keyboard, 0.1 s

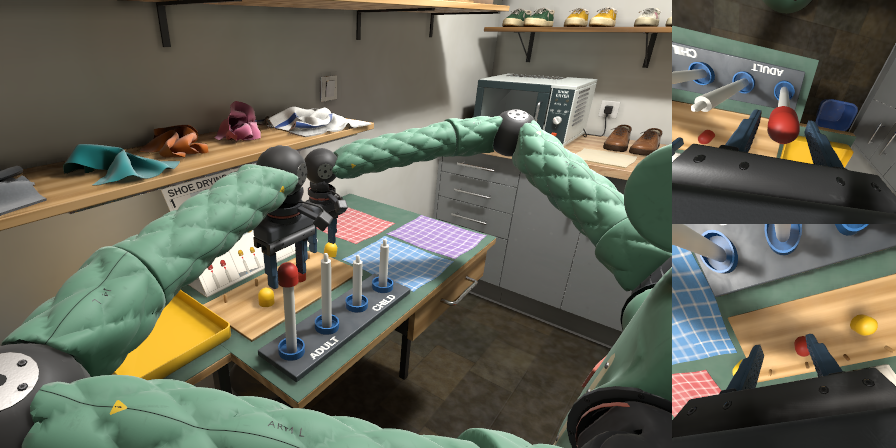R -36 516 1004, 0 100 0, -67 0 -74, 60. L -95 435 716, 0 100 1, -68 1 -74, 62. Base. Camera 645, 0 42 91, 100 0 0

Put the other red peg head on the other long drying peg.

R> a4 f3 w1 L> r7
